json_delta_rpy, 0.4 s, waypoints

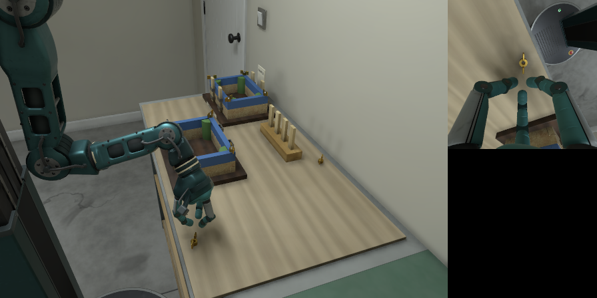R 324 -92 71, 0 0 -100, -51 86 0, 18, tips 0 -18 152, 15 9 152, -15 9 152. Base. Camera 202 -697 709, 26 79 -56, 95 -32 -2

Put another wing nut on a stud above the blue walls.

{"arm": {"position": {"x": -5.2, "y": -6.8, "z": -7.1}, "grip": 0.13, "thumb": {"thumb_x": 0.0, "thumb_y": -0.3, "thumb_z": 0.1}, "index": {"index_x": 0.4, "index_y": 0.9, "index_z": 0.3}, "middle": {"middle_x": -0.8, "middle_y": 0.1, "middle_z": 0.3}}}
